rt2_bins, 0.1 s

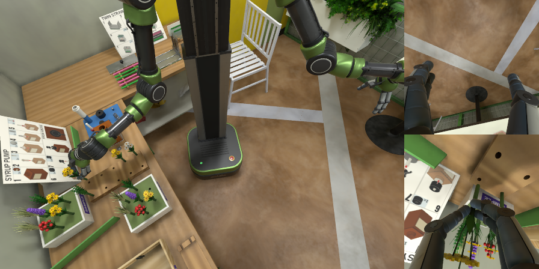R 394 -693 135, 30 -49 -82, 52 80 -29, 1, tips 0 -11 145, 12 6 146, -12 9 147. L 253 740 191, 0 0 -100, -100 0 0, 126, tips 0 75 145, 12 -74 147, -12 -74 147. Base. Camera 751 -83 942, -51 0 -86, 13 99 -8

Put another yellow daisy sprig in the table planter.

0 130 144 137 128 129 129 255 128 128 128 128 128 128 128 128 128 128 128 128 128 128 128 0 128 128 128 128 128 128 128 128 128 128 128 128
